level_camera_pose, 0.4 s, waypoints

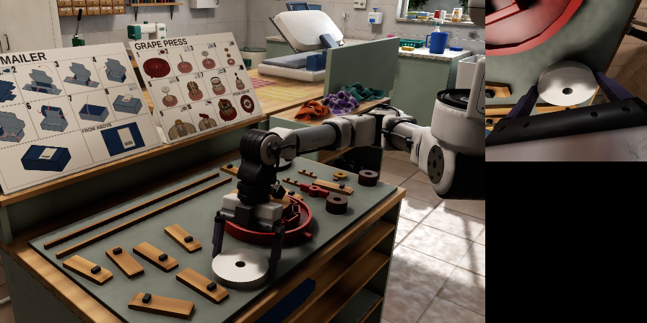R 11 501 725, -13 96 -26, 90 0 -44, 110. Base. Camera 1412, 1 37 93, 100 -2 0
R503625431487596474590500456110 B500500500

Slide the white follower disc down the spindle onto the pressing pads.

R503625431487596474590500456096
